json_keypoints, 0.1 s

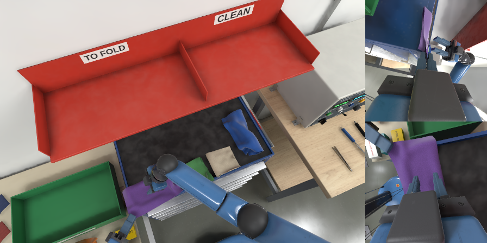R 599 247 49, -1 45 -89, 100 0 -1, 36. L 511 352 23, 67 -73 -13, 9 -10 99, 7. Base. Camera 390 156 991, 42 -14 -90, -37 -93 -2
{"right": {"points": [599.7, 192.8, 156.1, 571.0, 247.0, 49.3, 626.8, 247.0, 48.9]}, "left": {"points": [429.9, 438.9, 39.3, 512.0, 350.4, 36.6, 509.7, 353.2, 10.0]}, "base": [0.0, 0.0, 0.000]}

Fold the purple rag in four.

{"right": {"points": [599.7, 192.7, 156.1, 571.0, 246.9, 49.3, 626.8, 247.0, 48.9]}, "left": {"points": [429.4, 439.8, 38.9, 511.4, 351.5, 34.6, 509.3, 353.9, 11.0]}, "base": [0.1, 0.0, 0.000]}
